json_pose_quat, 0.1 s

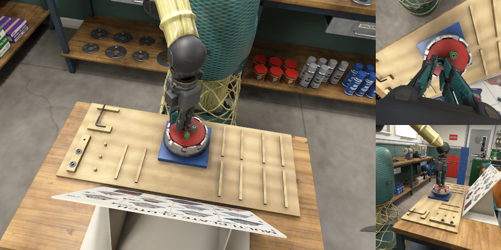R 658 11 128, 0 -1 -100, 61 79 -1, 17. Camera 1171 104 752, -62 -8 -78, -23 97 8
{"arm": {"position": [0.658, 0.011, 0.128], "rotation": [0.000, 0.324, 0.946, -0.004], "gripper": 0.017}}

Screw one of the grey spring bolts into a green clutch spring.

{"arm": {"position": [0.661, 0.016, 0.127], "rotation": [0.001, 0.077, 0.997, -0.004]}}
